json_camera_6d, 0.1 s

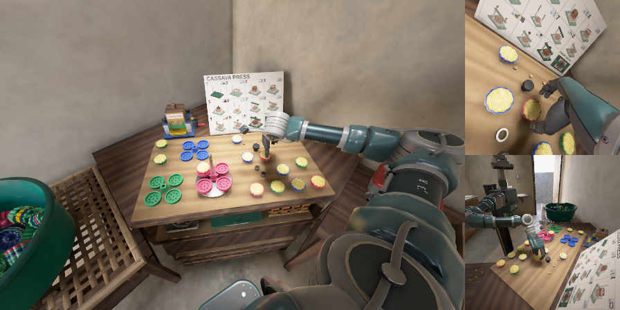R 151 -28 688, 10 70 71, 12 -71 69, 63, tips 15 8 125, 24 86 126, 7 85 125, -10 40 66, -21 39 60. Base. Head -28 46. Camera 553, 0 -69 -72
{"arm": {"position": [0.151, -0.028, 0.688], "rotation": [-0.988, -0.013, 0.153, 0.116, -0.715, 0.689], "gripper": 0.063, "thumb": [0.015, 0.008, 0.125], "index": [0.024, 0.086, 0.126], "middle": [0.007, 0.085, 0.125], "ring": [-0.010, 0.040, 0.066], "little": [-0.021, 0.039, 0.060]}, "base": [0.000, 0.000, 0.000], "head": [-0.491, 0.806]}

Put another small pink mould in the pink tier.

{"arm": {"position": [0.150, -0.024, 0.693], "rotation": [-0.988, -0.013, 0.154, 0.117, -0.715, 0.689], "gripper": 0.063, "thumb": [0.015, 0.008, 0.125], "index": [0.024, 0.085, 0.126], "middle": [0.007, 0.085, 0.125], "ring": [-0.010, 0.040, 0.066], "little": [-0.021, 0.039, 0.059]}, "base": [0.000, 0.000, 0.000], "head": [-0.490, 0.806]}
